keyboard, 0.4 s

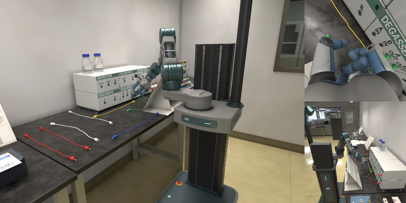R -137 370 1391, -63 77 -2, 27 25 93, 10, tips 0 -41 157, 5 0 151, 0 -13 139, 23 0 98. Base. Camera 1250, -1 29 96, 100 2 0

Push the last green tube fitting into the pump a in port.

> a12 f26 s66 k1 q29 j4 z7
